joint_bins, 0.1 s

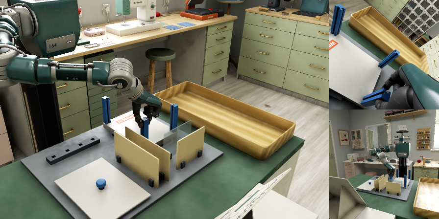R joints 84 32 -89 77 108 -59 -45, 601 -20 129, 1 -3 -100, 13 99 -3, 7, tips 15 30 124, 16 59 126, 7 45 63, -10 43 56, -22 42 51. Torso joints 718. Base. Camera 1194 -665 650, -55 69 -47, 77 63 3

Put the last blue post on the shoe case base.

128 128 128 128 128 128 128 0 128 128 128 128 128 128 128 128 128 128 128 128 128 128 128 128 128 128 128
